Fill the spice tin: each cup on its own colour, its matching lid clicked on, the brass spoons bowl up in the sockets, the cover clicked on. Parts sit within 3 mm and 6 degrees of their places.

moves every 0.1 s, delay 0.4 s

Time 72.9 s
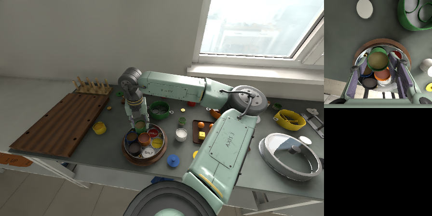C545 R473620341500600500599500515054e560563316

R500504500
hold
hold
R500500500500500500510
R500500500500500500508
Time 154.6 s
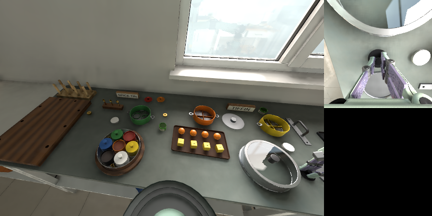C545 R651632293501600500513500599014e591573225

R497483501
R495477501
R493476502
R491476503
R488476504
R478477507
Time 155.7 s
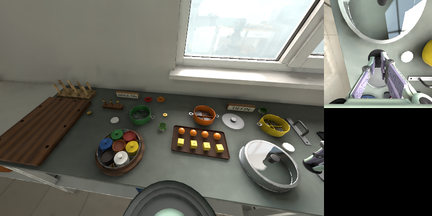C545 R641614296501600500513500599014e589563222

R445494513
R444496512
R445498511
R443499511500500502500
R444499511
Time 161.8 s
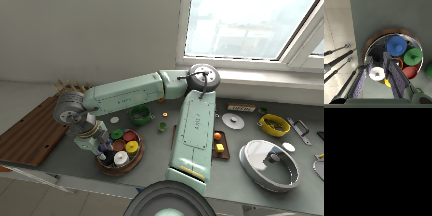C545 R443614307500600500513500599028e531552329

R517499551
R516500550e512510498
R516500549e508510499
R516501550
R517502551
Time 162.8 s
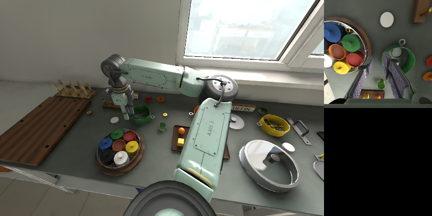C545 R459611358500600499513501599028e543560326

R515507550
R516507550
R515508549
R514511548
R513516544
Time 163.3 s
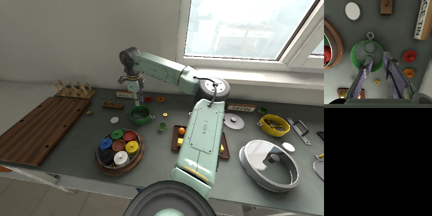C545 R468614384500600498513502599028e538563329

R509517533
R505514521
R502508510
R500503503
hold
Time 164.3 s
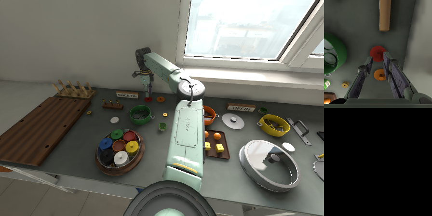C545 R476623410500600499513501599028e525568334

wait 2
R500510500
R500519500501499500500
R500520500
R500514500500500500500
R501509500
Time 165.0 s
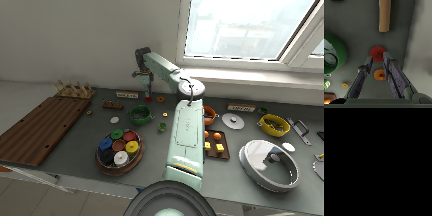C545 R476624410500600500513500599028e525569335

R501506500
hold
hold
R500500500500500500472
hold
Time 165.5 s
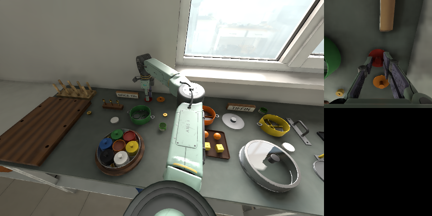C545 R476631410500600500512500599028e526572335

hold
hold
hold
hold
hold
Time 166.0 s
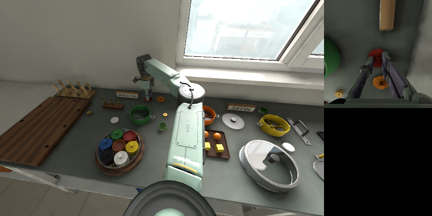C545 R476631410500600500512500599015e526572335

hold
R499492499
R499484498
R499478496
R499478493
R498478491
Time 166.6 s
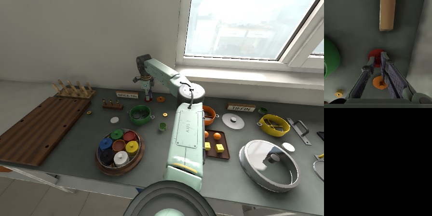C545 R476630410500600500512500599014e526572335

R498477489
R497477484
R496478476
R493483464
R491487454
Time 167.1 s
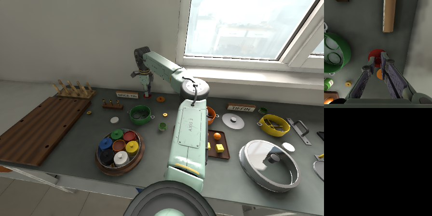C545 R475619406500600500512500599014e528566333

R490492449e526497488
R490495449
R490497449
R489497448
R489498447
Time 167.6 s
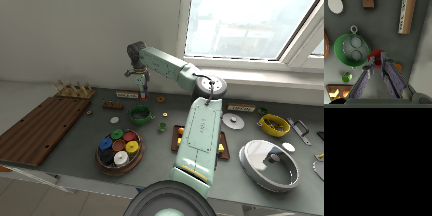C545 R471610386500600501512499599014e540561328

R489500448
R489502448
R489504447
R490505448
R491505453
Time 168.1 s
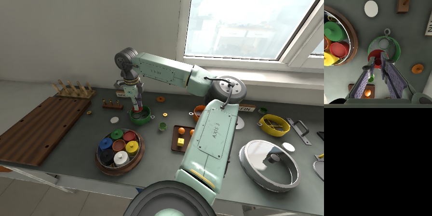C545 R466609358500600501512499599014e549558323

R492505462
R494504475
R496502487
hold
R500500499
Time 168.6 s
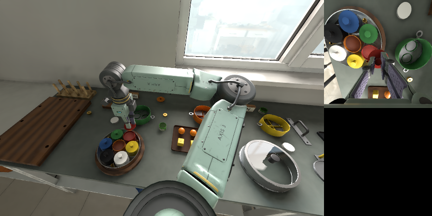C545 R462611333500600501512499599014e551556321

hold
R500501500
R499507500
R499513500
R499515500
R500513501
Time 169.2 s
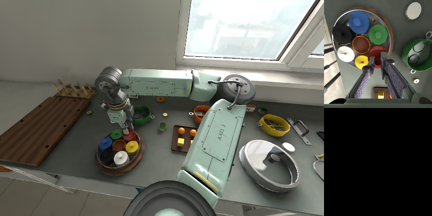C545 R461612329500600500512500599014e551556321

R500510500
R500508500
R500508500
R500509500
R500508500
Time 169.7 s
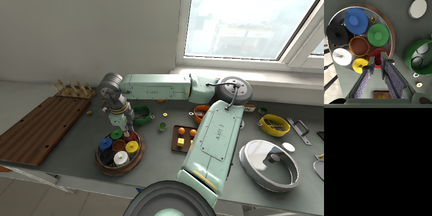C545 R461618330500600500512500599014e551559322

R500509500
R500510500500500500500
hold
hold
R500504501e501506501
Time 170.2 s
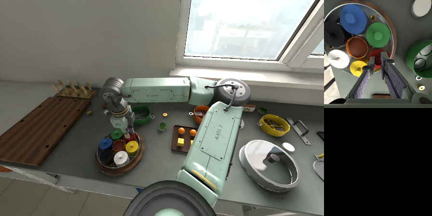C545 R460621330500600500512500599014e550560322

R500501501500500500514
R500500501
R500500500500500500500
hold
hold
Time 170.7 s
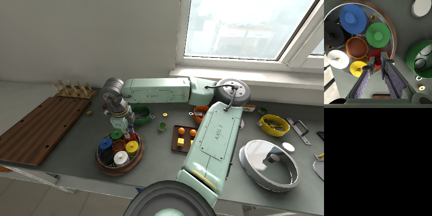C545 R460621330500600500512500599014e551561322

hold
R501491501
R502482503
R506478513500499500500
R511480524500498500500
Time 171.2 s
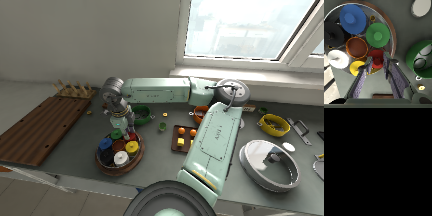C545 R460620330500600500512500599028e551561322

R517486536500496500500
R520493544500496500500
R522498547500496500500
R523500549500495500500
R523501548501495500500
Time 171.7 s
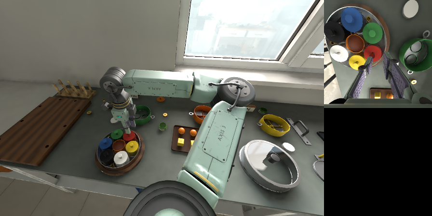C545 R464612337500600500510500600028e553558320

R523502549501495499500
R523504548501495499500
R522505548501496500500
R522506547501496500500
R522507548501495500500
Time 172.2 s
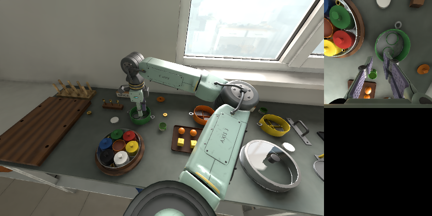C545 R476611362499600500501500600028e554561320

R521508548501495499500
R522510548501496499500
R520513545501496500500
R519517541501496500500
R514518532501496499500
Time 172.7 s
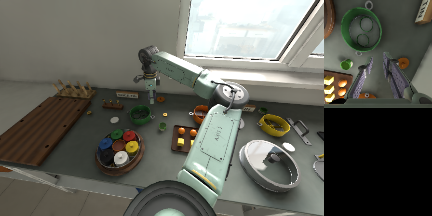C545 R487614388499600499493501600028e549564324

R509516521
R503509510
R501502503502500500500
hold
R500500500
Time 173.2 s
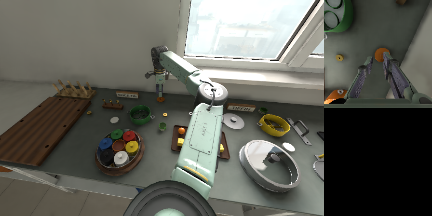C545 R497621408500600499486501599028e539569330

R499502501
R499510501
R500518500
R500519500
R500514500
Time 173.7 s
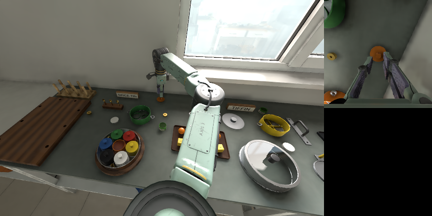C545 R498623410500600500486500599028e539569330

R500508500
R500505500
R500503500
hold
hold
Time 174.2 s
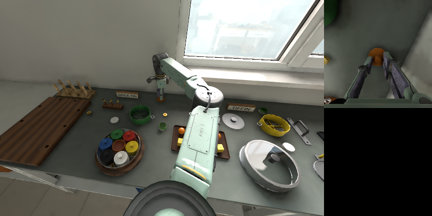C545 R497630410500600500486500599028e540573330

R500500500500500500472
hold
hold
hold
hold
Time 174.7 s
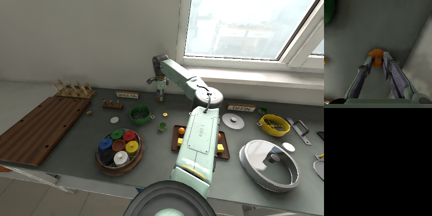C545 R497631410500600500486500599027e540573330

hold
hold
hold
R499491499
R499483497
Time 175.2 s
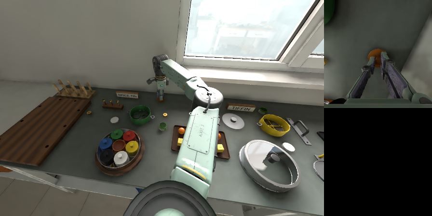C545 R497631410500600500486500599014e540573330

R498477495
R497476494
R495476492499501500500
R494477488
R489479478500502500500
R483481467500503500500
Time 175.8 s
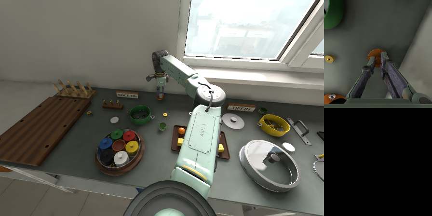C545 R497623408500600501486499599014e540569329

R478486458500503500500e518495490
R475490451499504500500
R475494450498505500500
R475495449498504501500
R474496450499504501500
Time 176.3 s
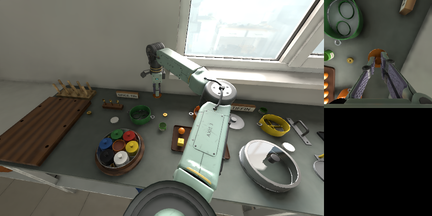C545 R489612394500600501490499599014e547564325

R474496450499504500500
R474497449499504500500
R474498450499505501500
R474500448499505501500
R473501449499504500500
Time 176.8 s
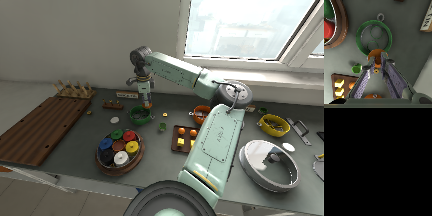C545 R476610367500600501498499600014e553561321

R474502450499504500500
R474503450499504501500
R474504450499504501500
R475505452499504500500
R479505461499503500500e481496509
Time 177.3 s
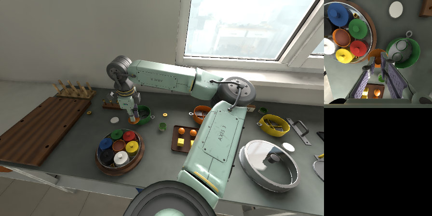C545 R463609340501600501506499600014e551557321

R486504473499502501500e486499507
R492502486e493500504
Re498500501
hold
hold
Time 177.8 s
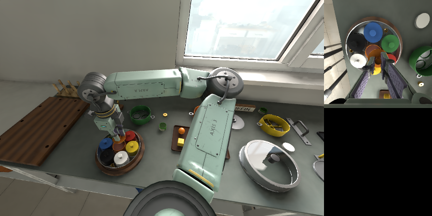C545 R452612318500600500512500599014e542553325

R501506500
R502512500500501499500
R501514500
R500513501
R500511500
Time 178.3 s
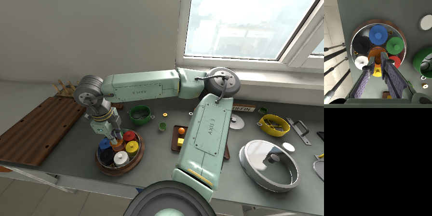C545 R451613317500600500512500599014e542554325

R500509500
R500508500
R500509500
R500509500
R500511500
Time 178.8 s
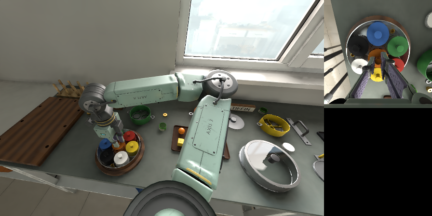C545 R452619317500600500513500599014e541556326

hold
hold
R501504500
R501500500500500500514
hold
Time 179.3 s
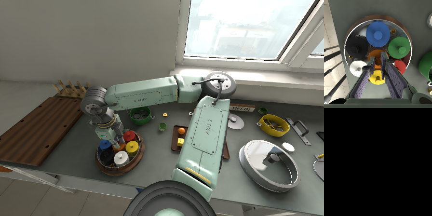C545 R451621318500600500513500599014e541557327

hold
R500500500
hold
hold
hold
hold
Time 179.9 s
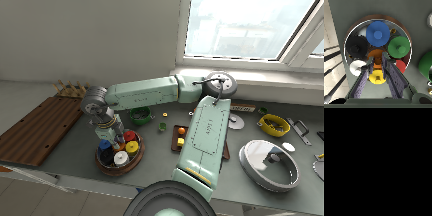C545 R452621317500600500513500599026e542557326

R499490501
R499480505500500500490
R496475518500500500489
R492479532
R487485544
R486491551
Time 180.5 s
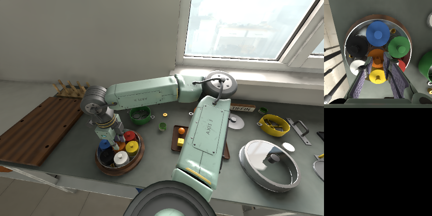C545 R451618318500600500513500599028e541555326

R485495555
R486497554501501500500
R485499554
R485501555
R485504555501501500500
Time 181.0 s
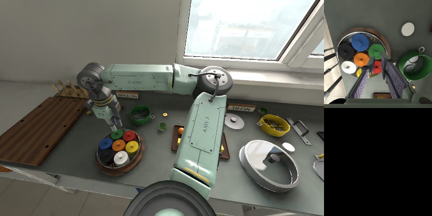C545 R446609338500600499513501599017e534554329

R485505555
R485507554
R486508551
R489507542
R492506529
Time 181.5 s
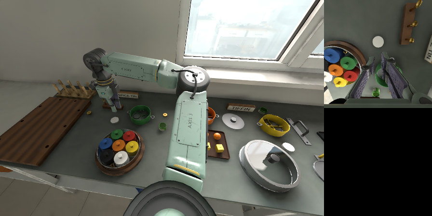C545 R438609367500600499514501599017e519557334

R496503515
hold
hold
hold
R501510500
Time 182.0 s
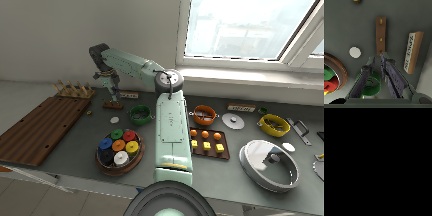C545 R432612388500600499514501599017e504560336

R502520500500499500500
R502520500500498500500
R501514500
R501508500
R500505500
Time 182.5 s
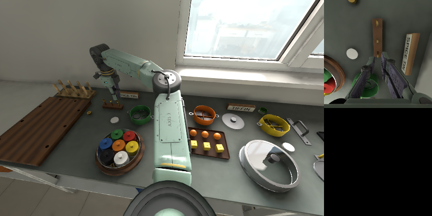C545 R432615389500600500514500599017e505562336

R500503500
hold
hold
R500500500500500500483
hold
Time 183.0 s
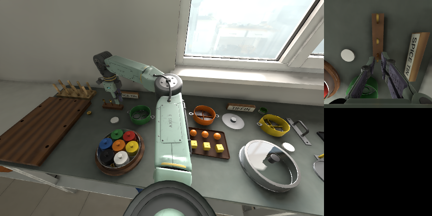C545 R432621389500600500513500599017e506564336

hold
hold
hold
hold
hold
hold
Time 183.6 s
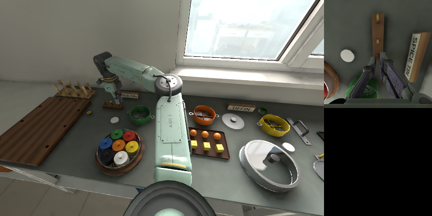C545 R432621389500600500513500599005e506565337

R500492500
R500484500
R501479499
R502478497
R504478494
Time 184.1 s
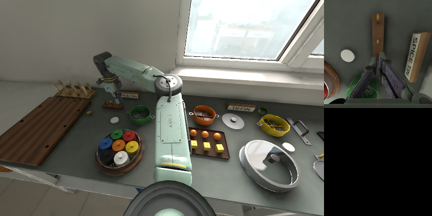C545 R432620389500600500513500599004e506564336

R506479490
R510481483
R514484476
R520486467e534494494
R523490459e540495491
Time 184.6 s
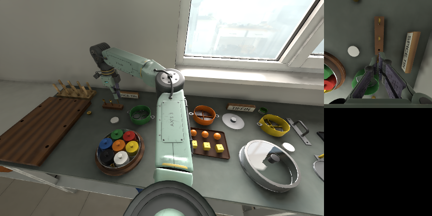C545 R434609386500600501513499599004e508558335

R526493456
R527494454
R526496455
R526498454
R526500455
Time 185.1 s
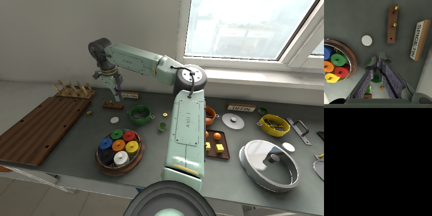C545 R445602368500600502513498599004e526554331

R526501456
R526503456
R525505456
R523512460
R519518467
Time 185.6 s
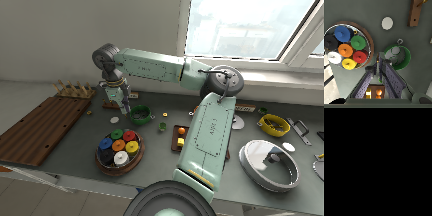C545 R459601344500600502513498599004e546551322

R511521480
R506520490
R502512496
hold
R500500500
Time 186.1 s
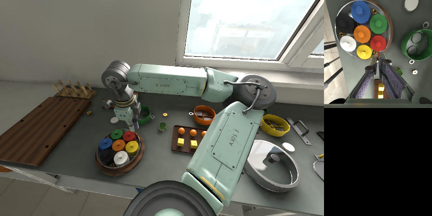C545 R470608326500600501513499599004e559554314

hold
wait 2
R499501500
R499503499
R500505498
R500506499
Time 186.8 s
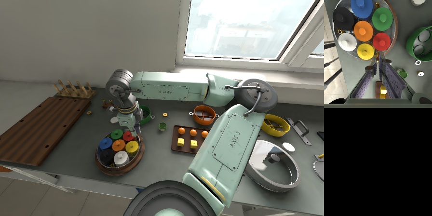C545 R470611325500600500513500599004e560555314

R500506500
R500506500
R500506500
R500506501
R500506501
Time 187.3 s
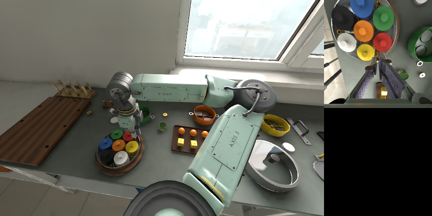C545 R470614325500600500513500599004e560556314

R500506501
R500506501
R500505501
R500505501
R500504501
